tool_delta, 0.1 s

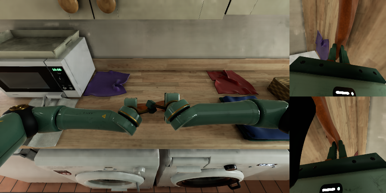R 101 419 361, -1 65 76, 0 -76 65, 8. L -54 446 360, 0 64 77, 1 77 -64, 11. Base. Head 0 46. Camera 1455, 0 72 70, 100 0 0

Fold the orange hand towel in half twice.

R500496498499499500498 L499504498501499501494 B500500500
